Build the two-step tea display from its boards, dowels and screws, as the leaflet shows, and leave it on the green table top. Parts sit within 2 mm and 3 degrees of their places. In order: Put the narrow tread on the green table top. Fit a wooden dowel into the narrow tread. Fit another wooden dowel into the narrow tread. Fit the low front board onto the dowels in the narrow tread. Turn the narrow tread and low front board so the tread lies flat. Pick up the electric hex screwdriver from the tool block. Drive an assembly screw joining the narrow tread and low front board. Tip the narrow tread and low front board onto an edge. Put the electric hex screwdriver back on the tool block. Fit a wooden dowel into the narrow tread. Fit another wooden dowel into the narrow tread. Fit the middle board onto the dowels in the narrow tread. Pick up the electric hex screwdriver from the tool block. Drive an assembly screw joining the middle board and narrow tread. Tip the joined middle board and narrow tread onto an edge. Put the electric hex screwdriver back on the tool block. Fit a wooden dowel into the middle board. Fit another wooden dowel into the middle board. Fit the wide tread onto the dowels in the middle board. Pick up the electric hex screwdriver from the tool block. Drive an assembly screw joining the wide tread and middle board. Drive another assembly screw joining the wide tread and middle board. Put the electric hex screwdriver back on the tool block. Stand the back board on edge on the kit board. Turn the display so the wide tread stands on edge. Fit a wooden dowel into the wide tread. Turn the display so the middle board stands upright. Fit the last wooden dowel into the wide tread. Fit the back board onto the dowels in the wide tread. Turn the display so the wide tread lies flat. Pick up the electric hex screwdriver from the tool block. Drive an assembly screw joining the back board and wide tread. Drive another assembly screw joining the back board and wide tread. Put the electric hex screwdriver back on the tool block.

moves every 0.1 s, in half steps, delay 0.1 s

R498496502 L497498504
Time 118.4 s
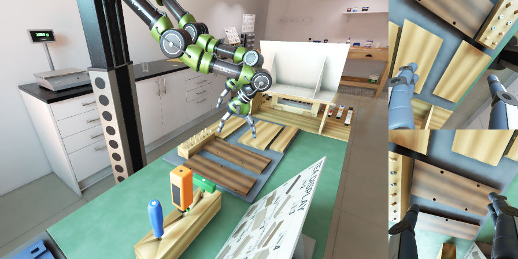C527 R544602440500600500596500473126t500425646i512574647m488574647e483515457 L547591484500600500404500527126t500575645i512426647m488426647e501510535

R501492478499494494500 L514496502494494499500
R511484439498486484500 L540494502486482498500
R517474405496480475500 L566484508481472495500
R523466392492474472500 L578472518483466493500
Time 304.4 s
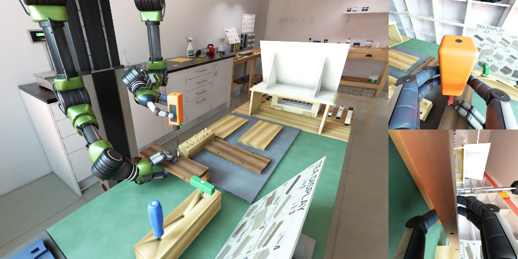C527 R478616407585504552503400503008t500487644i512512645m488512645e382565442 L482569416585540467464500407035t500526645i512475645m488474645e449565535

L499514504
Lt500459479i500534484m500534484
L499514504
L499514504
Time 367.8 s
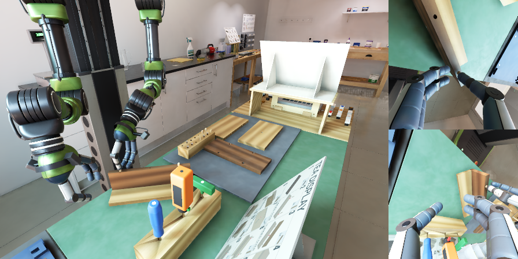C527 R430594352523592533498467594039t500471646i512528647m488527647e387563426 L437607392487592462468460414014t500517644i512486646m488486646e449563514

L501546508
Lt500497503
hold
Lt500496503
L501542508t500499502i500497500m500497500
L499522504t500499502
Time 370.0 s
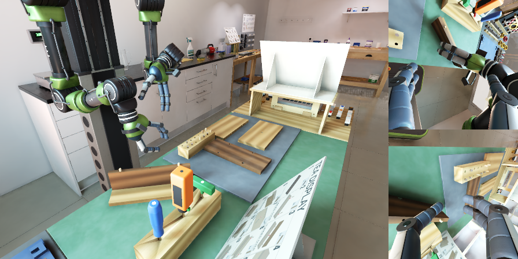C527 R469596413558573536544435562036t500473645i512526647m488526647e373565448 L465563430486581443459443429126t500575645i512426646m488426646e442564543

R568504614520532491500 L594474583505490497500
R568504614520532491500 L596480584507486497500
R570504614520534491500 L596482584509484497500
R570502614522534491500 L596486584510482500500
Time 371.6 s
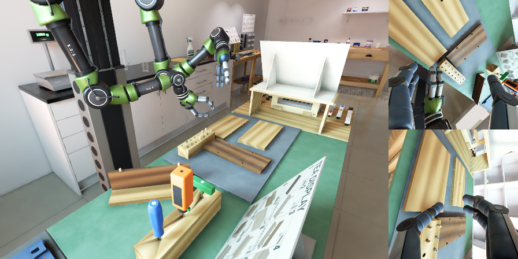C527 R519599492587549500548414481036t500473645i512526647m488526647e401562453 L537562487502594466511466406126t500575645i512426646m488426646e462564529

L603552540521460509500
L602560534519460509500
L603566530517462507500
R500498500500500500500 L604570524517462505500
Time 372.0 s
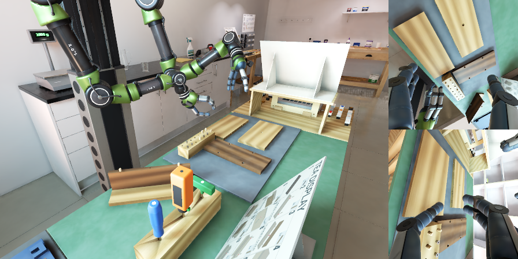C527 R520598493587549500548414480036t500473645i512526647m488526647e401562453 L556572496501598479535480408126t500575645i512426646m488426646e473562529

L602572518517462505500
L599576511516464504500
L598578507514464502500
L595580502514464500500
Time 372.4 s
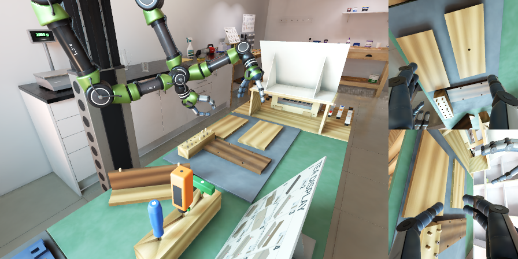C527 R520598493587549500548414480036t500473645i512526647m488526647e401562453 L575586500500599489556491417126t500575645i512426646m488426646e483559527

L595582500514466500500
L595584498512466500500
L589578500512468500500
L559554499509478497500
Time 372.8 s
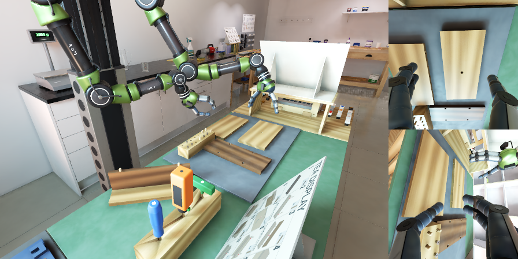C527 R520598493587549500548414480036t500473645i512526647m488526647e401562453 L592601500499600497572499431126t500575645i512426646m488426646e494553525

L527524498
hold
hold
hold
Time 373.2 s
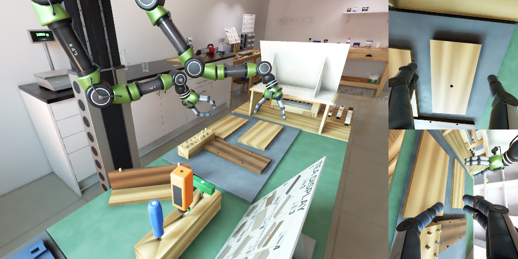C527 R520598493587549500548414480036t500473645i512526647m488526647e401562453 L600608500499600501578501438126t500575645i512426646m488426646e501549523

hold
hold
R498500498 L498498498
R499500496
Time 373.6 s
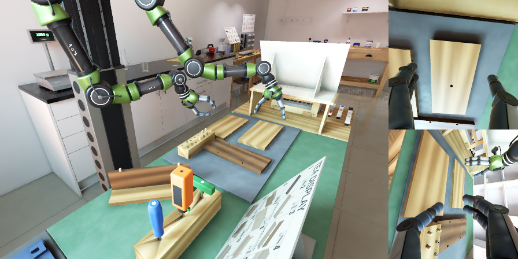C527 R520598493587549500548414480036t500473645i512526647m488526647e401562453 L600608500500600501578500438126t500575645i512426646m488426646e500549523

L496498497
hold
hold
hold
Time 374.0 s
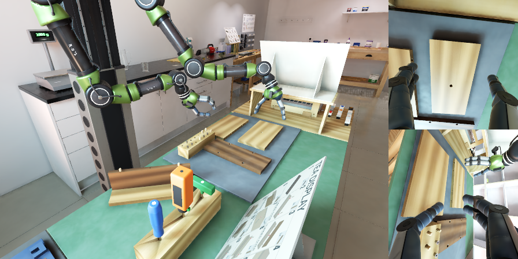C527 R520599493587549500548414480036t500473645i512526647m488526647e401562453 L600608500500600501578500438126t500576645i512426646m488426646e500549523

Lt500501500i500499500m500499500
L498496500t500508496i500492496m500492496
R496498499 Lt500517490i500482490m500482490
Lt500523484i500476485m500476485
Lt500520486i500479486m500479486
Lt500512490
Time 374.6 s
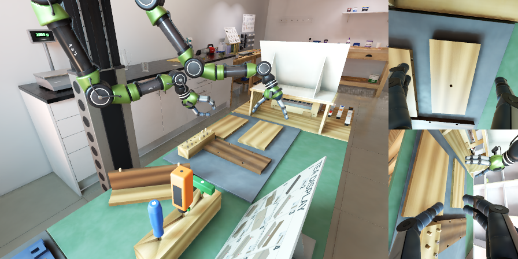C527 R520599493587549500548414480036t500473645i512526647m488526647e401562453 L600608500500600501578500438126t500595634i512406635m488406635e500549523

hold
hold
hold
L496516499t500492505i500509505m500509505
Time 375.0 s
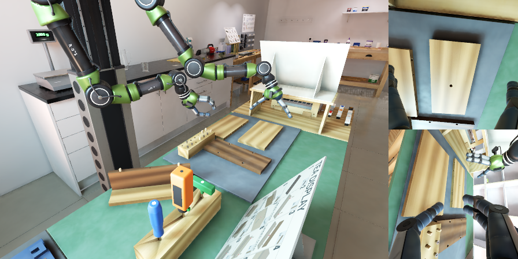C527 R520599493587549500548414480036t500473645i512526647m488526647e401562453 L600608500500600501578500438126t500602628i512398629m488398629e500549523

L496532497t500487509i500513508m500513508
L496530497t500487509
L498514498t500488508i500510506m500510506
Lt500495504i500508505m500507505
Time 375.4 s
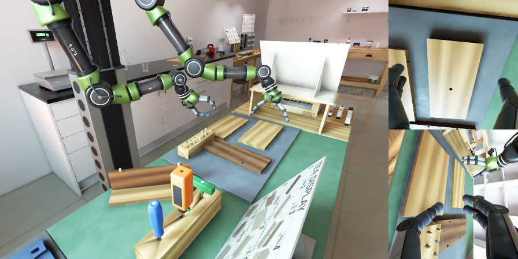C527 R520599493587549500548414480036t500473645i512526647m488526647e401562453 L600613500500600501578500438126t500589637i512410636m488410636e501549523

Lt500496503m500506504
Lt500496503i500505504m500505504
Lt500495502i500503502m500504502
Lt500481507i500515506m500515506
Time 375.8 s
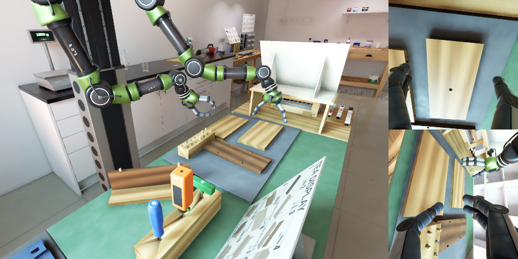C527 R520599493587549500548414480036t500473645i512526647m488526647e401562453 L600613500500600501578500438126t500583641i512417642m488417642e501549523

Lt500500501i500502501m500502501
Lt500504499
hold
Lt500503498
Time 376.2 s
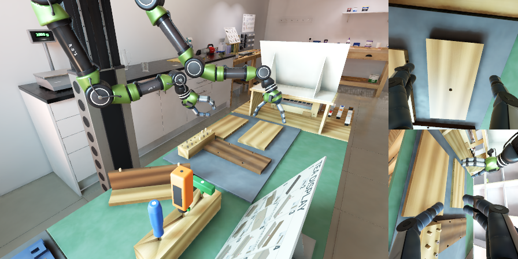C527 R520599493587549500548414480036t500473645i512526647m488526647e401562453 L600613500500600501578500438126t500580643i512421644m488421644e501549523

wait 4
L496496499
hold
hold
hold
L496524501
L496552501498498500500
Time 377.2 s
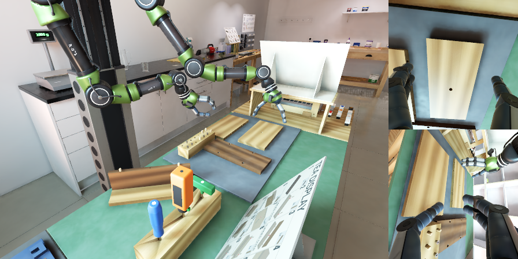C527 R520599493587549500548414480036t500473645i512526647m488526647e401562453 L600613500500600501578500438126t500581642i512420643m488420643e501549523

L496566501
L498560502
L498546502500500500500
L496534501
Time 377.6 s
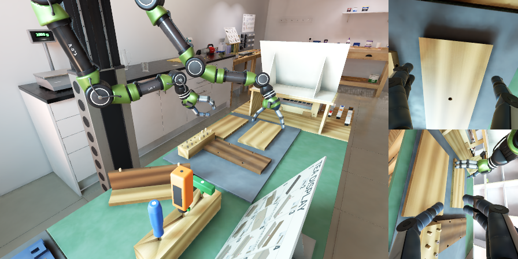C527 R520599493587549500548414480036t500473645i512526647m488526647e401562453 L600623500500600500579500439126t500581642i512420643m488420643e502548523

L498516500
L496506499
hold
Lt500497502i500504502m500504502
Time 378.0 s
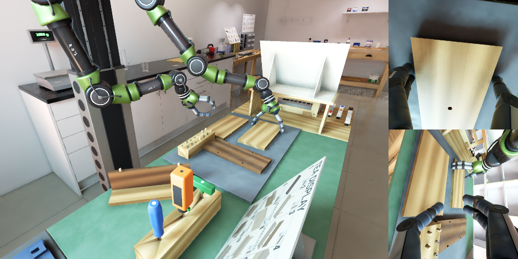C527 R520599493587549500548414480036t500473645i512526647m488526647e401562453 L600628500500600500579500439126t500581642i512420643m488420643e504547522

Lt500489504i500512504m500512504
Lt500489503i500511503m500511503
Lt500491504i500506503m500506503
Lt500472508i500519506m500519506
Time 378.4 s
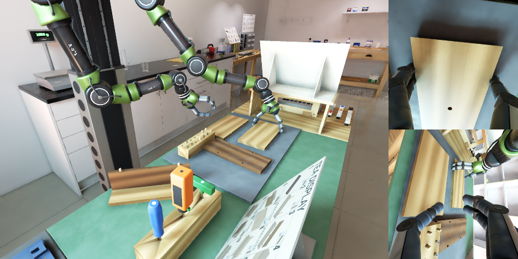C527 R520599493587549500548414480036t500473645i512526647m488526647e401562453 L600628500500600500579500439126t500576644i512427645m488426645e504547522

Lt500456507i500531507m500532507
Lt500455506i500534506m500534506
Lt500451505i500538506m500538506
hold
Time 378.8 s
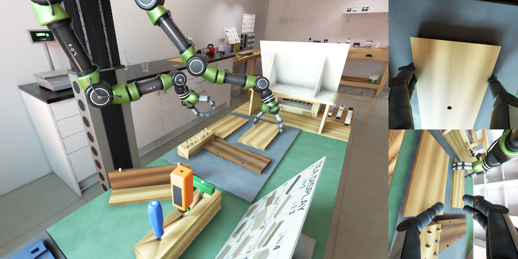C527 R520599493587549500548414480036t500473645i512526647m488526647e401562453 L600627500500600499579499439126t500573645i512427646m488427646e504547522

Lt500453505
Lt500454505i500537506m500537506
hold
hold
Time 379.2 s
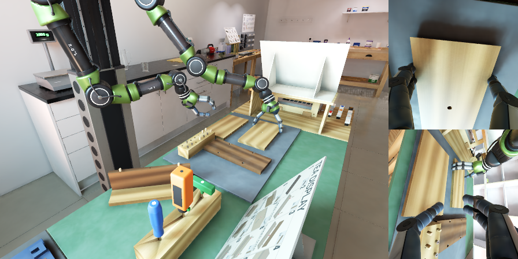C527 R520599493587549500548414480036t500473645i512526647m488526647e401562453 L600627500501600499579499439126t500573645i512427646m488427646e503547522

hold
L498494500508500511500
L498488500515500519500
L491484503518498525500
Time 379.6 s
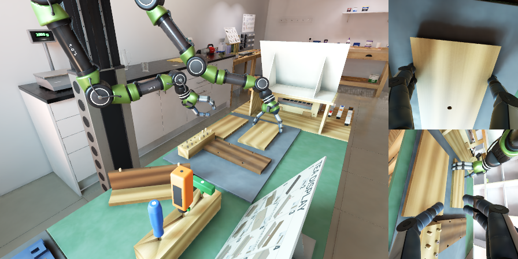C527 R520599493587549500548414480036t500473645i512526647m488526647e401562453 L600627500499600500579501439126t500573645i512427646m488427646e504546522

L481482507520496525500t500455505i500536506m500536506
L465482517518492525500
L449482527518488525500
L443482532516486525500
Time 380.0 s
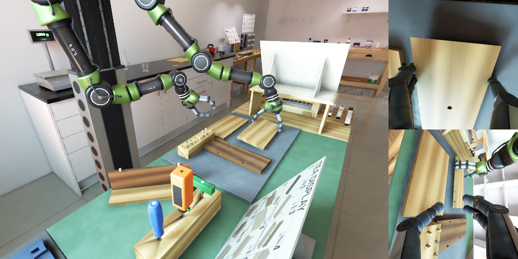C527 R520599493587549500548414480036t500473645i512526647m488526647e401562453 L598624501485598511579518442126t500573645i512427646m488427646e510542520

L441482531516486527500
L445482532516486527500t500457505i500535506m500535506
L446484532516486527500
L446484532516484527500
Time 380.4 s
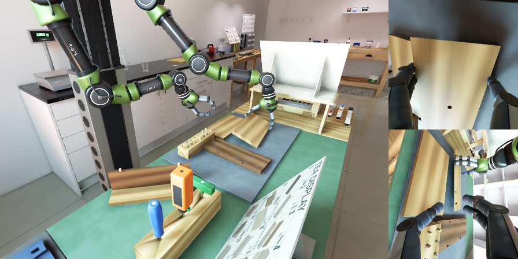C527 R520599493587549500548414480036t500473645i512526647m488526647e401562453 L588621507470594517580535451126t500573645i512427646m488427646e507544520

L443486532514484524500
L440490535509484520500t500459506i500533506m500533506
L440494535506486513500t500460506
L458498524i500532506m500532506
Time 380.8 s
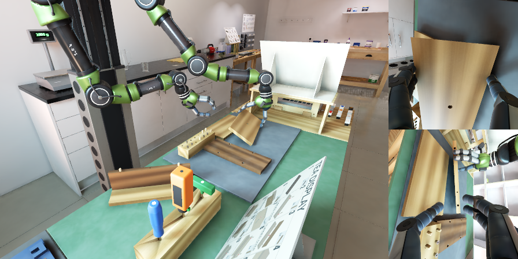C527 R520599493587549500548414480036t500473645i512526647m488526647e401562453 L578619513456588520579548463126t500573645i512427646m488427646e504547521

L476500510
L491500503t500461506
L496500499501500504500
hold
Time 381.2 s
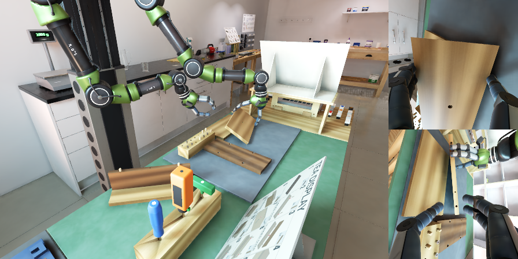C527 R520599493587549500548414480036t500473645i512526647m488526647e401562453 L573618516454587520580550466126t500573645i512428646m488428646e500550523

hold
hold
hold
hold
